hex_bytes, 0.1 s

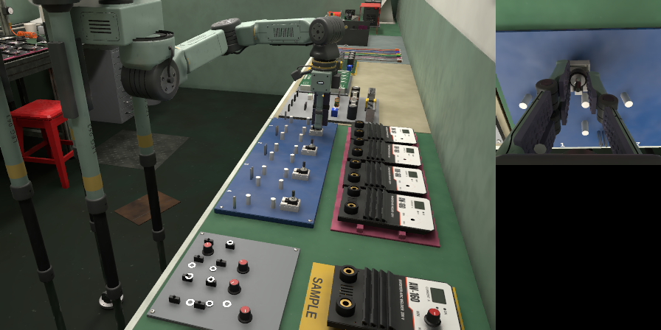R 200 410 1092, 0 100 0, -30 0 -96, 18. Base. Camera 1264, 0 45 89, 100 0 0

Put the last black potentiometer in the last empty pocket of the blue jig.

7F3804826800800800E3E800800800
